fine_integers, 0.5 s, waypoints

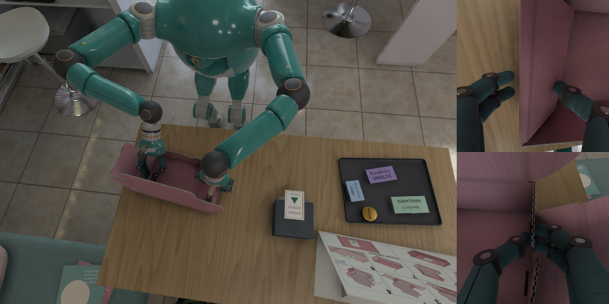R 640 -105 45, 69 -3 -72, 0 -100 4, 0, tips 0 -7 146, 12 8 148, -12 7 146. L 634 118 46, -2 -11 -99, -10 -99 12, 49, tips 0 35 145, 12 -31 146, -12 -31 146. Base. Camera 832 247 891, -35 -11 -93, -17 98 -5
64023,-10500,4514,28825,149,11525,0,0,-748,14618,1151,814,14754,-1152,723,14601,63383,11772,4579,30212,-1544,-276,4945,0,3522,14499,1151,-3121,14575,-1152,-3145,14595,0,0,0

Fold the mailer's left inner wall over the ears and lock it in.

64040,-10499,4028,28875,197,11350,0,0,309,14175,1152,-350,14280,-1151,-67,14234,63868,11411,3715,31086,-1603,-165,3606,0,2608,14469,1151,-2688,14602,-1151,-2697,14611,2,5,0
